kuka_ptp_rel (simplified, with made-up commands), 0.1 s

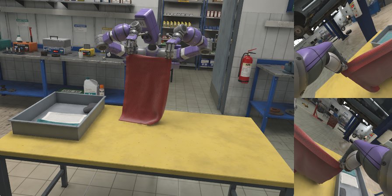R joints 140 38 -68 116 65 -106 75, 507 -110 1228, 30 -3 -95, 95 -12 30, 0, tips 12 38 124, 17 53 125, 3 53 126, -13 48 122. L joints 150 48 -89 98 83 -64 37, 592 133 1229, 28 -10 -95, -90 32 -30, 0, tips 17 -37 124, 23 -53 126, 5 -51 125, -13 -47 122. Torso joints 395. Base. Camera 2012 128 1453, -94 -7 -33, -10 99 5

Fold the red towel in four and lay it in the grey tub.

R: PTP_REL {A1 2.95, A2 -1.08, A3 0.52, A4 -2.29, A5 0.86, A6 -0.45, A7 -2.18}
L: PTP_REL {A1 0.78, A2 -0.44, A3 2.78, A4 -1.68, A5 0.67, A6 -1.74, A7 -1.20}
